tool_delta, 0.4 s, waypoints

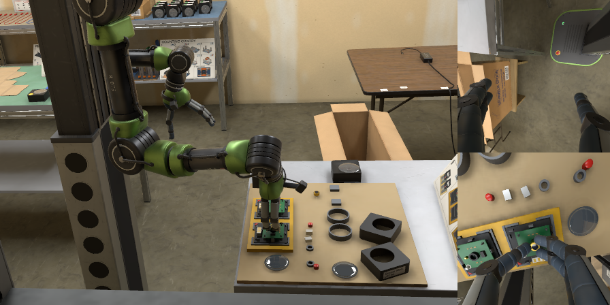R 61 774 1134, 1 100 0, -24 0 -97, 5, tips 0 -12 144, 12 9 146, -12 10 146. L -170 731 1646, 33 94 -4, -94 34 11, 126, tips 0 75 145, 12 -74 147, -12 -74 147. Base. Camera 1762, -3 45 89, 100 6 0

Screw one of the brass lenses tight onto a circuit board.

R501501500500499611495t500503499i500497499m500495498 L500501500500500500500 B500500500
